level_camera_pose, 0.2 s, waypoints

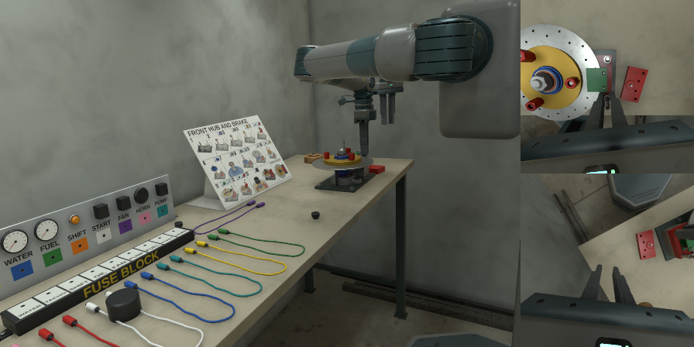R 531 211 1575, 0 100 0, -94 0 -35, 26. L 378 294 1387, 0 100 0, 44 0 90, 14. Base. Camera 394, -2 24 97, 100 9 0
R633553644500600500406500465026 L594573597500600500544500590014 B500500500

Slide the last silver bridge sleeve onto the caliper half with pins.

L594573597500600500544500590026
